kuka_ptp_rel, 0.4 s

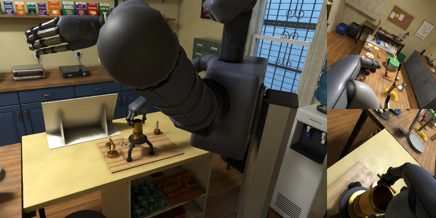R joints 84 58 -106 100 104 -37 -36, 511 -206 196, 0 -1 -100, 41 91 -1, 54, tips 15 12 124, 23 81 125, 7 81 126, -10 40 66, -21 39 60. L joints 5 122 40 140 -112 90 -18, 435 308 680, 92 -14 -37, -18 -98 -9, 96, tips 15 12 123, 21 -106 124, 4 -106 125, -13 -107 122, -28 -104 102. Torso joints 889. Base. Camera -84 744 760, 39 -83 -39, -89 -45 4

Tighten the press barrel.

R: PTP_REL {A1 -9.94, A2 -10.47, A3 15.90, A4 -18.72, A5 12.34, A6 -31.68, A7 -46.13}
R: GRIP(54.2)
L: PTP_REL {A1 -0.30, A2 -0.60, A3 -0.63, A4 0.88, A5 -0.99, A6 0.09, A7 0.65}
SET_torso({t1 6.0})
